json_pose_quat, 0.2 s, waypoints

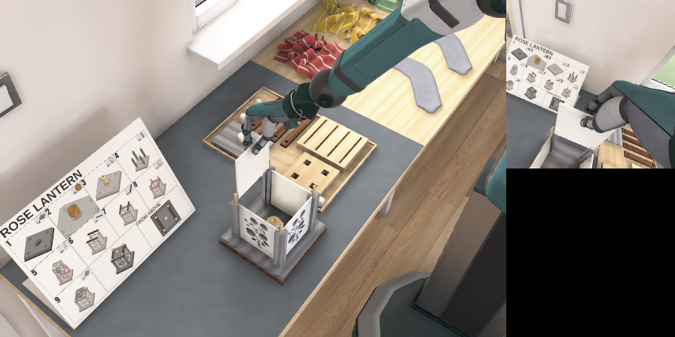R 270 -567 304, 36 -7 -93, -13 -99 2, 0, tips 15 39 125, 24 54 126, 7 56 125. Base. Camera 916 -101 1197, -52 -37 -77, -58 82 -1
{"arm": {"position": [0.270, -0.567, 0.304], "rotation": [0.025, 0.981, -0.064, 0.184], "gripper": 0.000, "thumb": [0.015, 0.039, 0.125], "index": [0.024, 0.054, 0.126], "middle": [0.007, 0.056, 0.125]}, "base": [0.000, 0.000, 0.000]}

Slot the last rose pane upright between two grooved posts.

{"arm": {"position": [0.271, -0.566, 0.298], "rotation": [0.028, 0.980, -0.063, 0.187], "thumb": [0.016, 0.045, 0.123], "index": [0.023, 0.051, 0.125], "middle": [0.007, 0.053, 0.124]}}
